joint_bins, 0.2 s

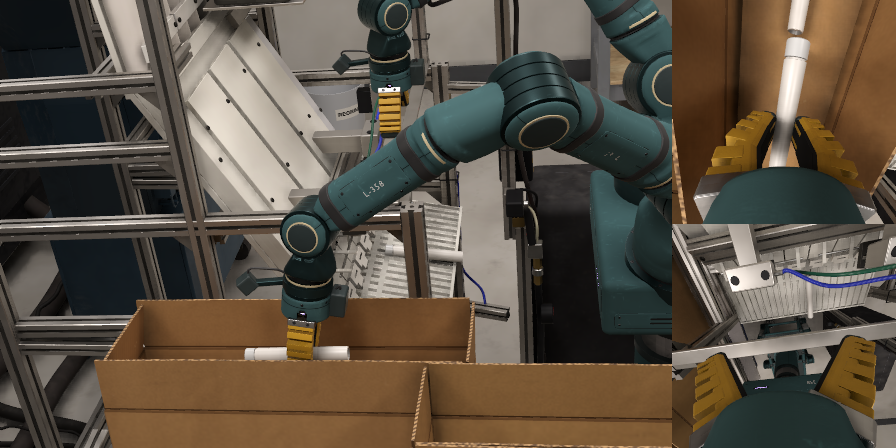R joints -11 26 14 100 -27 66 38, 510 -58 1098, 0 0 -100, 0 -100 0, 87. L joints 28 35 15 90 -43 46 10, 605 391 958, 18 10 -98, 1 -100 -10, 19. Torso joints 95. Camera 267 1509 1829, 20 -84 -50, -98 -16 -12

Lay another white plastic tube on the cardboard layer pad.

128 128 128 128 128 128 128 254 128 142 124 119 124 121 127 42 128
